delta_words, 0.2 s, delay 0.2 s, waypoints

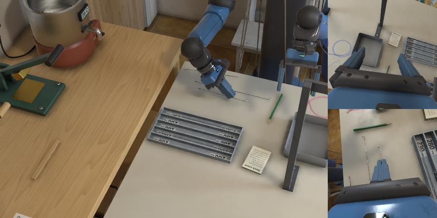R 156 1414 1309, 58 77 -26, -41 0 -91, 0. L 344 1255 1170, -17 78 -61, -96 0 27, 94. Camera 1453, -4 75 66, 100 5 0

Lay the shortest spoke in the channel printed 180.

R left 18 up 31 near 46 tipaway 0 close 1 L away 1 tipaway 0
